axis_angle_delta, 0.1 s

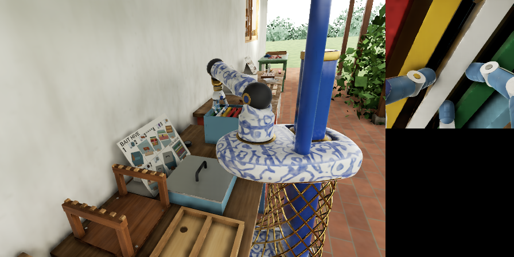R 128 -611 172, -5 3 -100, 91 -41 -6, 40, tips 0 -25 146, 27 12 147, -27 12 147. Base. Camera 310 818 649, 1 -92 -38, -100 2 -8

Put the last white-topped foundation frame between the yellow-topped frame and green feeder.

position: 0.0 0.0 0.4; rotation: 0.67 0.75 -0.01 0.2; gripper: 5.0; thumb: 0.0 -0.9 0.3; index: -0.2 0.6 0.1; middle: 0.1 0.7 0.1
base: 0.0 0.0 0.0
